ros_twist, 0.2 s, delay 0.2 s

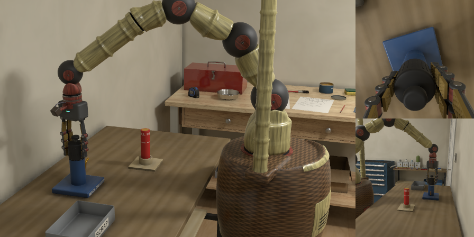R 581 389 996, 0 -1 -100, 100 8 0, 55. Camera -572 1493 1628, 52 -79 -31, -83 -55 0

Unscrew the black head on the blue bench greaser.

twist: {linear: {x: 0.000, y: -0.001, z: 0.002}, angular: {x: 0.00, y: 0.00, z: 0.00}}
gripper: {position: 0.046}
